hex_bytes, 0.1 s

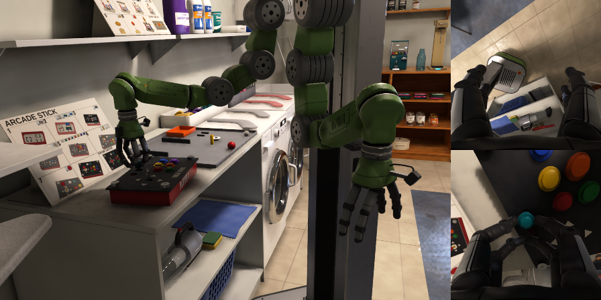R -324 392 1178, 0 100 0, 85 0 -53, 23, tips 18 -19 146, 18 20 146, -18 7 142, -18 -7 142. L 298 401 734, 0 100 0, -79 0 -62, 126, tips 18 74 147, 18 -74 147, -18 -74 147, -18 74 147. Base. Camera 477, -1 29 96, 100 5 0

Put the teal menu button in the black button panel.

7FF7FD813800800800F00800800800800800800800800800800800800800800800800800800000800800800800800800800800800800800800800800800
